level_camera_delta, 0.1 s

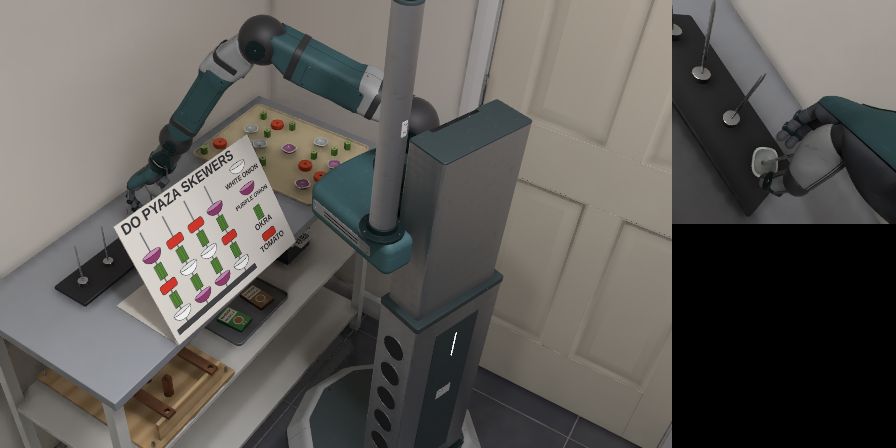R -394 1273 1472, 15 99 -4, -95 15 26, 47, tips 15 14 125, 21 77 126, 4 77 125. Base. Camera 1345, 3 66 75, 100 -5 0

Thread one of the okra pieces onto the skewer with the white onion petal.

R500456501501500502499t500501500i500501500m500501500 B500500500
